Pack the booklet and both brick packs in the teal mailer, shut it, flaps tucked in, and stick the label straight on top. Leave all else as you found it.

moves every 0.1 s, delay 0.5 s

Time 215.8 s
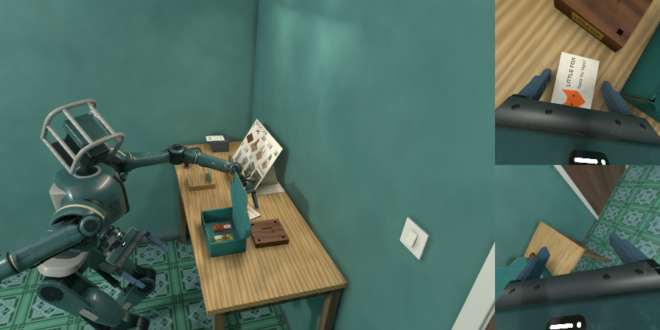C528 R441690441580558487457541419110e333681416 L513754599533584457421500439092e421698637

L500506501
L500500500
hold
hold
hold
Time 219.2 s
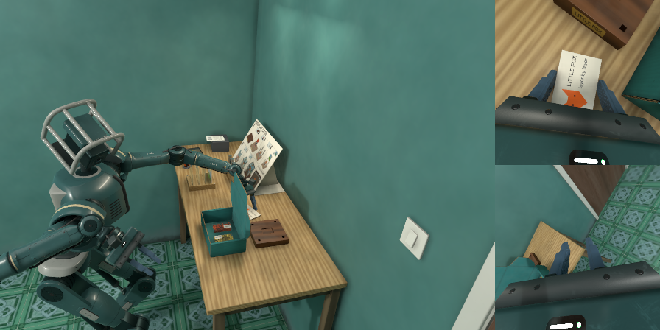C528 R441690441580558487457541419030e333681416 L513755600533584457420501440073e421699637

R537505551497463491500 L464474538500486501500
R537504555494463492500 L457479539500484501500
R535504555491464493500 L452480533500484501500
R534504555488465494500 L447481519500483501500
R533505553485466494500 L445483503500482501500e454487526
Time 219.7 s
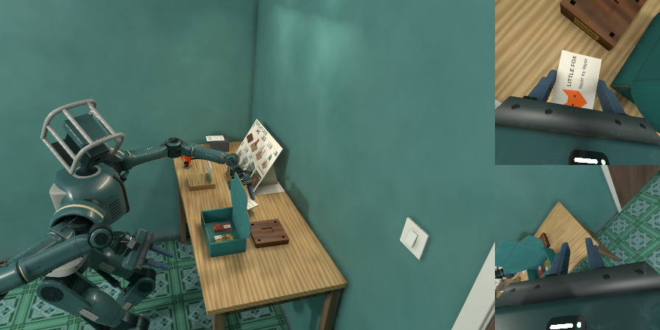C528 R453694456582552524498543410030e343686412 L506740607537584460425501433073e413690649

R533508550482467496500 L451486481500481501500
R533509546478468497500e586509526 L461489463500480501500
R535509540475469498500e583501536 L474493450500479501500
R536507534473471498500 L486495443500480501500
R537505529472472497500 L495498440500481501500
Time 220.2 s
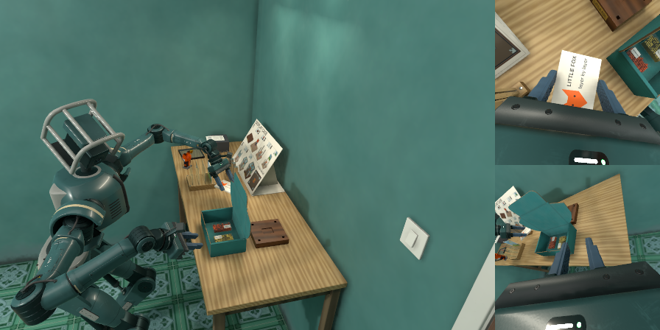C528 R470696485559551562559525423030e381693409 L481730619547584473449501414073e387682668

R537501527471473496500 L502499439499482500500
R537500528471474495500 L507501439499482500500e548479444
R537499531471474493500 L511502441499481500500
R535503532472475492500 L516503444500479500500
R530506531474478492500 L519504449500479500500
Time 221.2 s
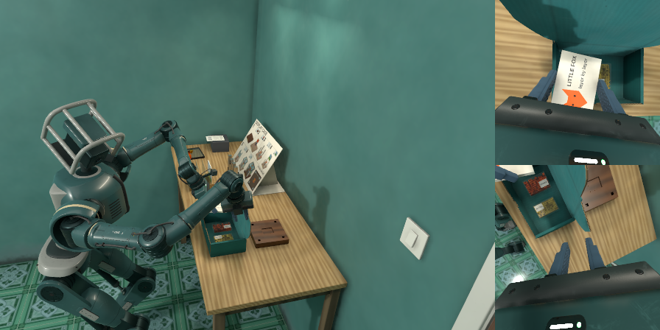C528 R505701521518595526596478515030e440679467 L477727565553584510518500402073e420666628

hold
hold
hold
L506506502
L512514505501501500500
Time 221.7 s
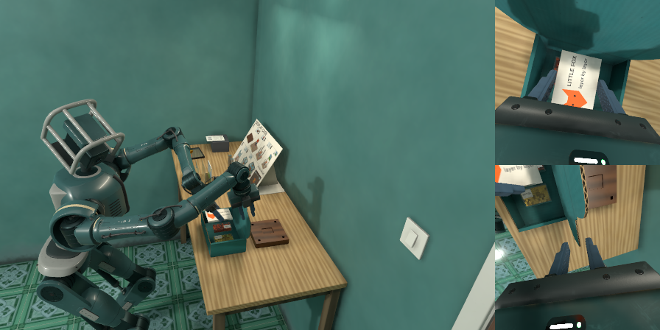C528 R509703526520597515593476527030e441677476 L480728558553584515529499404073e424667618

L514526506
L512533505500501500500
L506536503
L502532501
L500527500e504511495
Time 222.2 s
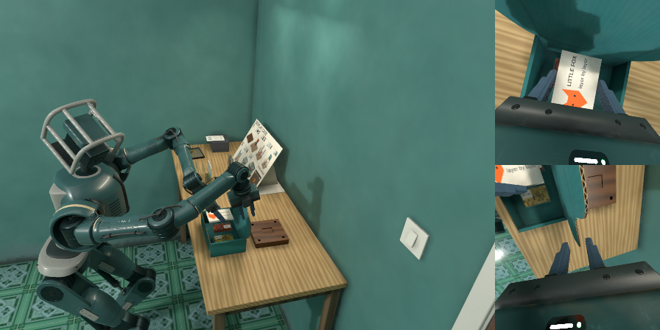C528 R509703526521597515593476527030e441677476 L483731559552584515529500404073e424669618

L500521500
L500512500
hold
hold
hold
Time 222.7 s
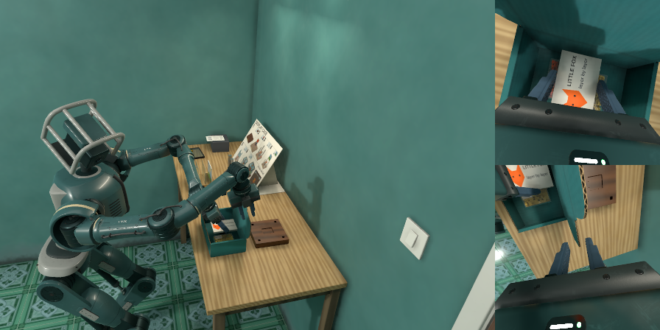C528 R509703526521597515593476527030e441677476 L486747560552584515528500404073e427677617

L500501500500500501518
hold
L500500500500500500500
hold
L500494500
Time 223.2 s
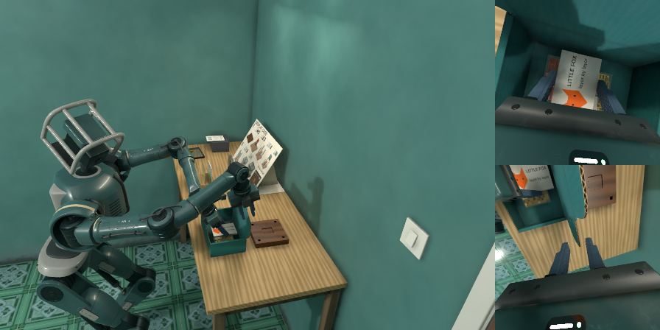C528 R509703526521597515593476527030e441677476 L486750560553584515528500404073e427678617

L500485500
L499471500501501500500
L496459500501504501500
L492451501503510503500
L486447503506517504500
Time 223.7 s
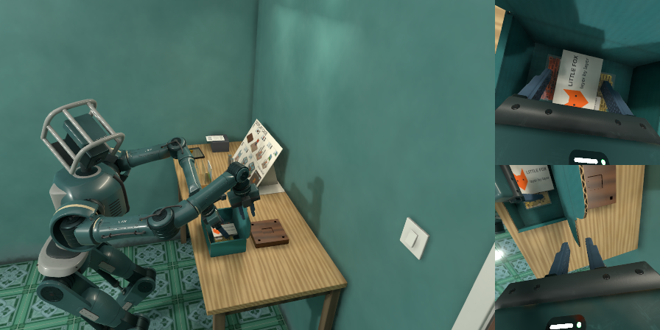C528 R509703526520597515593476527030e441677476 L486749560552584515528500404091e427678617

L483446506508523505500
L482446511508526506500e481474522
L485449516508527506500e480478524
L488453521509527506500
L493460525509527506500
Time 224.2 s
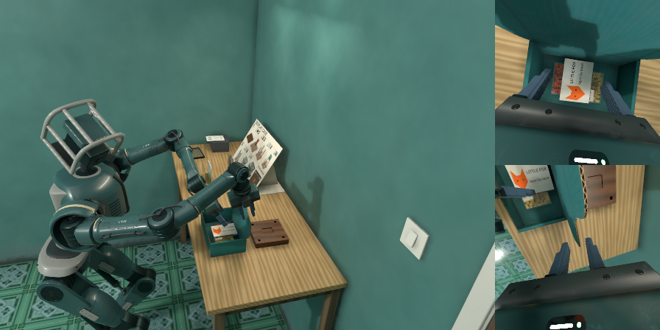C528 R509703526520597515593476527030e441677476 L482729561551585512514505401091e423668622

L498466528509527506500
L502473529509527506500
L506479530509528506500
L510488530509528506500
L514497529509527506500
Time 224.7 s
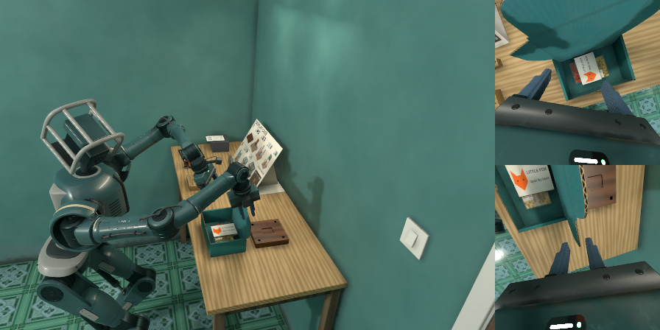C528 R509703526521597515593476527030e441677476 L475703569545589503467520408091e413658634

L520509526509527505500
L525519524509527505500
L525524520508523504500
L520520515507518503500
L513513509504511502500
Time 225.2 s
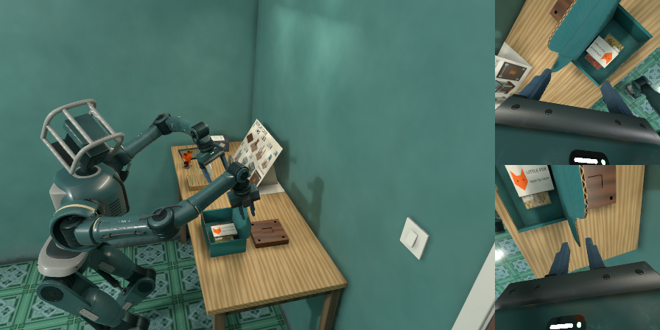C528 R509703526521597515593476527030e441677476 L478694585534594498426526438091e410660640

L506505504502505501500
hold
L500500500
hold
R501504502500500500492 L501505500500500500460
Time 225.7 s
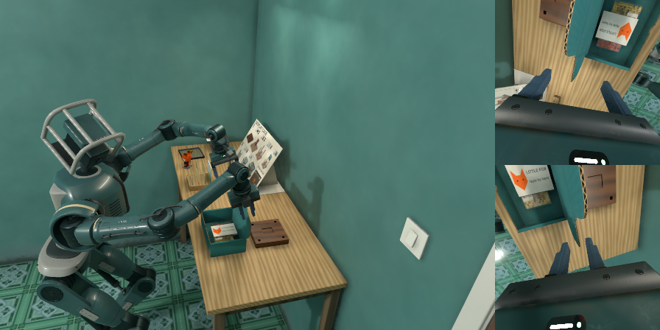C528 R509703526521597515593476527030e441677476 L489703594526597498407524472091e415667638

R501510505 L504512500500500500460
R502516507500501500500 L506518500500500500460
R503519506 L507521499500500500460
R503519505 L506520499500500500460
R503518503 L505518499500500499460
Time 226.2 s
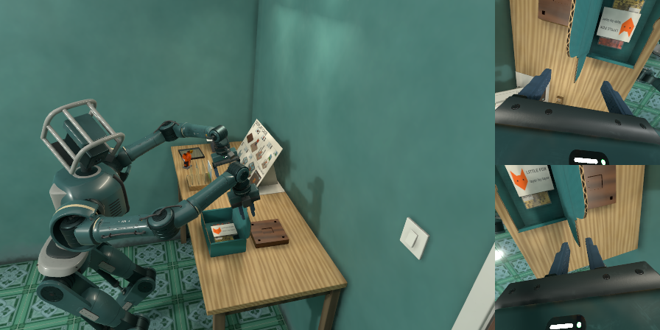C528 R509703526521597515593476527025e441677476 L489704594526597499407524474090e415667638

R502512502 L503513500e501502500
R501506501 L502507500
hold
L500500500
hold
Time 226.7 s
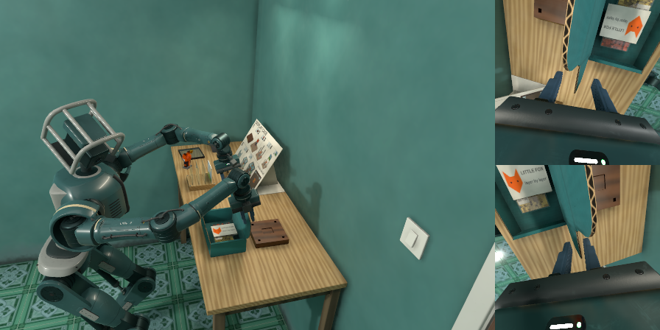C528 R510712529521597515593476526022e442682477 L492714594526597499407525474045e417672638

R499500500500500500497 L499500500500500501497
R498500499 L498500500
R497500499500500500497 L497500499499500501497
R496500499500500500497 L495500499
R494500499500500501497 L494500499500500501497
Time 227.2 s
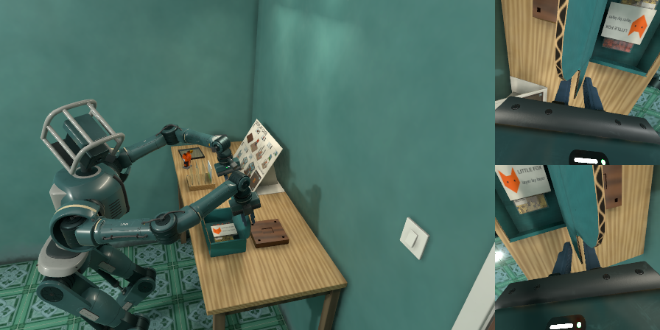C528 R510714529521597515593476526022e442683477 L493715594526596499407525474023e417672638

R492501498 L492500498
R492501497500500501497 L492501498500500501497
R492501498 L492501498
R494501499500500501497 L494501498500500501497
R495501499 L495501498
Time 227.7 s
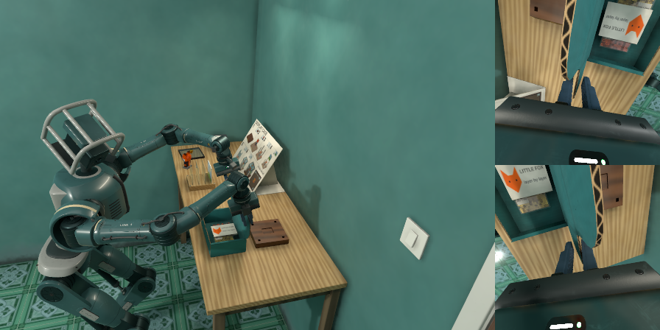C528 R509714529520597515593476526014e442683475 L491716594525597498406523474014e416672639

R496501499501503501497 L495501499499497500497
R496501499502508500500 L496501499498492500500
R496501500503513500500 L496501499497487499500
R495502500504517501500 L496501498496483499500
R495501500504519501500 L495501498495481499500
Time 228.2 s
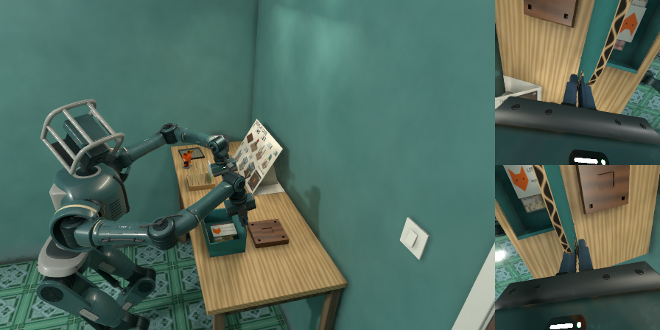C528 R505714528519597515594477526006e442683471 L487716593523597498406522474005e415671640

R495501501504519501507 L496501497495481500507
R495501501504519501500 L496501497496481500500
R495501502504519501500 L497501496496481500500
R496501502504518501500 L497500496496481500500
R496501503504518501500 L497500496496481500500
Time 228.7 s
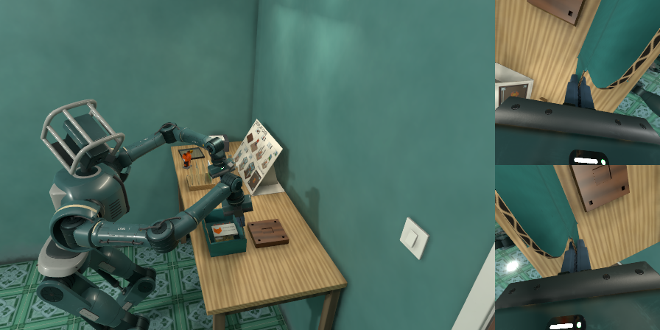C528 R503715527521597515598479502002e441684468 L485717592526597499415522451002e414671642

R496501503504519501500 L497501495496481500500
R495501503504519501500 L497501495496481500500
R495501503504519501500 L497500495496481500500
R496501504504518501500 L497500495496481500500
R496501504505518500500 L498500494496481500500
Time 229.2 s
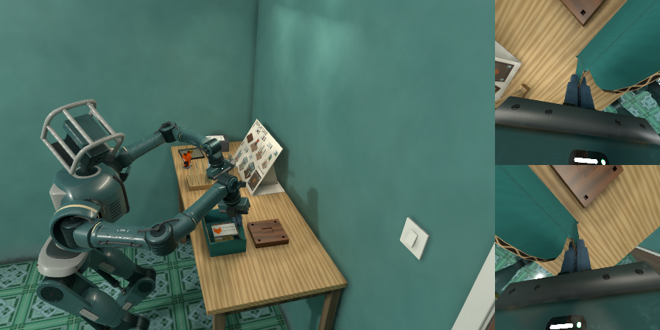C528 R500715528523596514593483469003e441685466 L483717590527596500437518424003e414670642

R496501505505519500500 L499500494496481499500e501494495
R496501505504519500500 L499500494496481499500
R496501505504518501500 L498500494496481499500
R496501505504518500500 L499501494496481499500
R497501505505518500500 L499500494496482499500
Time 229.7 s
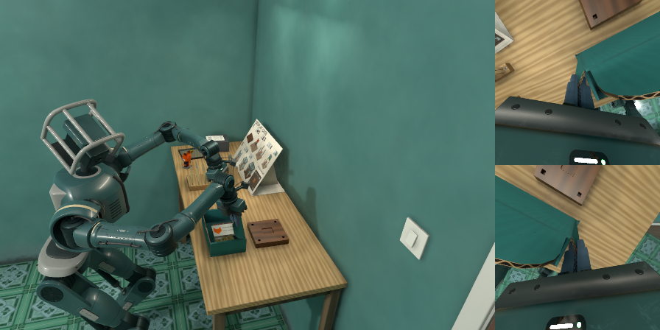C528 R498716529525596512578488438003e440685466 L482717588528596503466512407003e414669641

R497501506505518500500e500497501 L499500494496482499500
R497501506505519500500 L499500494496481499500
R496501506505518499500 L500501494496481497500
R495502505505518497500 L499502494496482496500
R493504504506515493500 L496504494498484492500
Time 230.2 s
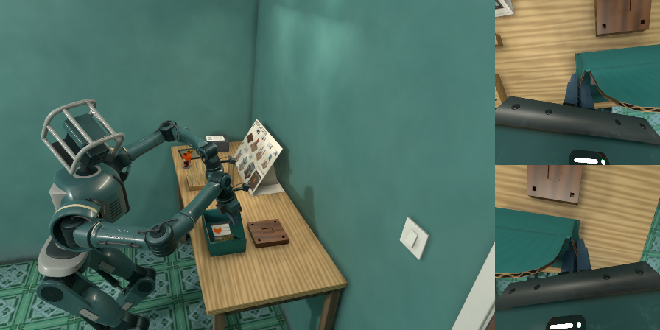C528 R496716531527596510553494415003e441685466 L482718585529595506500506400003e415667638

R491507502506510489500 L493506494500489488500
R489509499506505485500 L490509495502494485500
R488511498505501483500 L489511496504498483500
R488513498505498482500 L488512497506501482500e496494502
R489513498504497482500 L489513498507502482500e499496498
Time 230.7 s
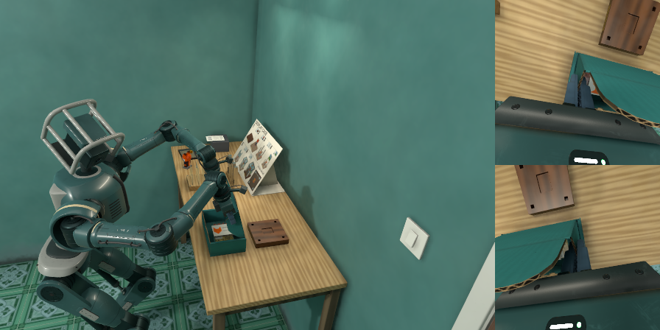C528 R494717533534594509523501403003e440685465 L481719582534593510532498405003e415666636

R489514497503497482500 L490514498508503483500e502498495
R490515498503497482500 L492515499508503483500
R491514498503496483500 L493514499507502484500
R493513499502497485500 L494513499506501486500
R495509500502498490500 L496510499505500490500
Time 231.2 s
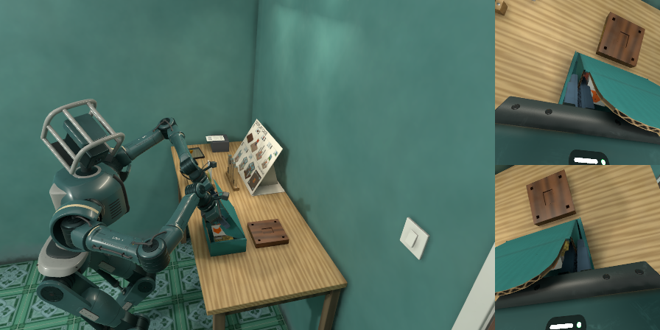C528 R489723532561578516520504402003e436692451 L475724580561578518534495406003e413663638

R497505501
hold
hold
L501500500501500500517
L498499500500500500500
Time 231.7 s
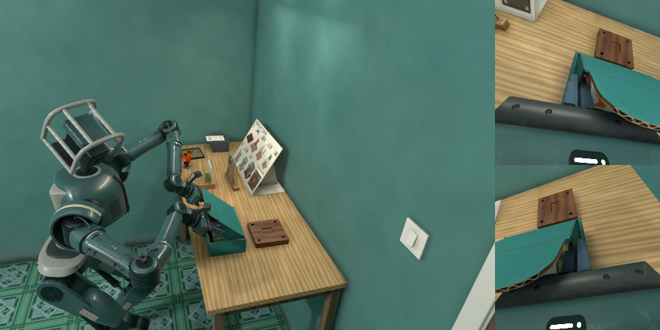C528 R485729530580556521524503403003e432700444 L471730580579557522530496405003e417666634

L491494498501501500500
L484487498503503501500
L482483503504512505500e480484520
L485481510503521508500e464485543
L489483516501527509500e452494558
L494485517500530510500e447504557
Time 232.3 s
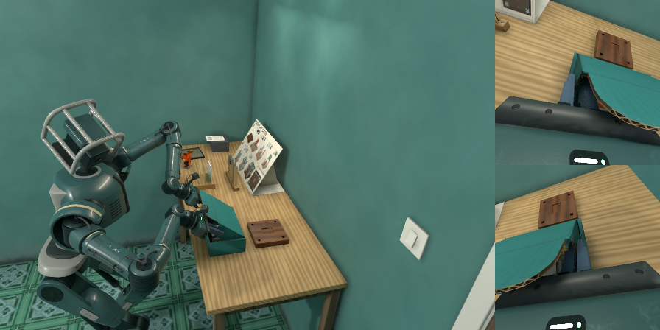C528 R485729531580556522525503403003e431700444 L470730579580556522529496404020e416666634

L501487514500531509500e451508546
L508487510501530508500e463509532
L515488505502529506500e480506516
L521489502502528505500
L526492498503528504500e510512500
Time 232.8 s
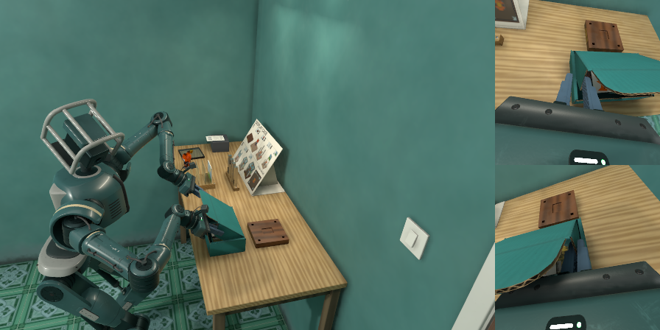C528 R485729531580556522525503403003e431700444 L463721584575566496493501400020e397661654

L529495495504529503500e522519495
L533502486504529502500
L539510477505529501500
L542518468506527499500
L544522464506524497500
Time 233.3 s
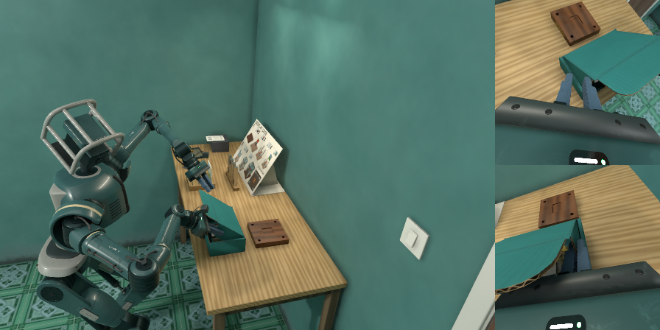C528 R485729531580556522525503403003e431700444 L471715587556574464445500416020e389666662

L541523464506522496500
L538524466506521497500
L523523475504515498500
L505520485502507498500
L495513495501502498500
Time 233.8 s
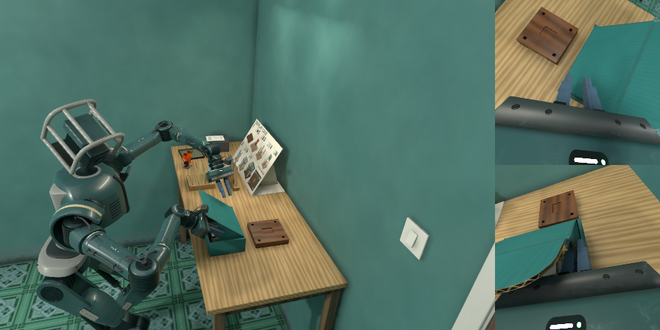C528 R485729531580556522525503403003e431700444 L492721575533579449413505452020e412676647

hold
hold
hold
R500501500500500500540 L500503500
R500501500500500500540 L500505500
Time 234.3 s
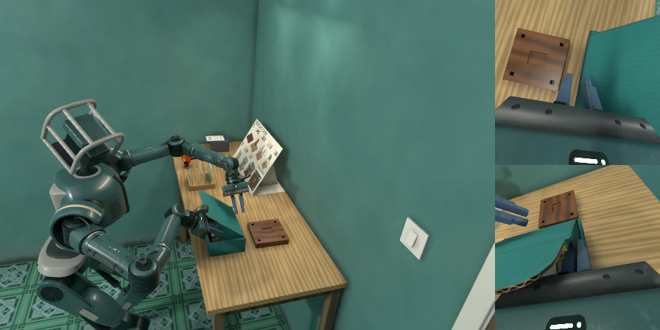C528 R485729531580556522525503403003e431700444 L501731564524581447404510473020e423684633

R500500500500500500540 L500506500
R498497499500500501540 L500505500
R488490497498499504532
R477483494497499507500 L499505500
R471478491496499508500e495478493 Le500502501
R470479491496498509500 L499505500
